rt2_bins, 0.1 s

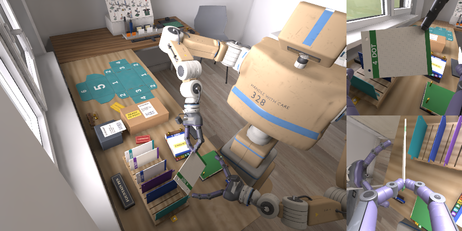R 446 -122 247, 39 53 -75, 3 -83 -56, 0, tips 0 -7 145, 0 6 145. L 472 -33 194, 14 -95 -27, -97 -18 14, 126, tips 0 91 135, 0 -91 136. Base. Camera 861 111 914, -52 -45 -72, -70 71 7

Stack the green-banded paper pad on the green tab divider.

0 127 130 128 130 128 131 255 128 128 128 128 128 128 129 129 130 125 128 130 0 128 128 128 128 128 128 128 128 128
